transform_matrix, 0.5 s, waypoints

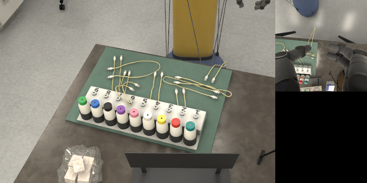R 604 251 371, -1 -1 -100, 20 98 -1, 48, tips 0 -42 170, 15 28 160, -15 28 160. Base. Camera 2120 -38 1548, -63 -13 -77, -10 99 -8
matrix: -0.980 0.201 -0.007 0.604 0.201 0.980 -0.007 0.251 0.006 -0.008 -1.000 0.371; gripper: 0.048; thumb: 0.000 -0.042 0.170; index: 0.015 0.028 0.160; middle: -0.015 0.028 0.160
base: 0.000 0.000 0.000

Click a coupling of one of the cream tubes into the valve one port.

matrix: -0.947 0.320 -0.006 0.666 0.320 0.947 -0.016 0.202 0.000 -0.017 -1.000 0.323; gripper: 0.028; thumb: 0.000 -0.025 0.158; index: 0.015 0.023 0.160; middle: -0.015 0.023 0.160
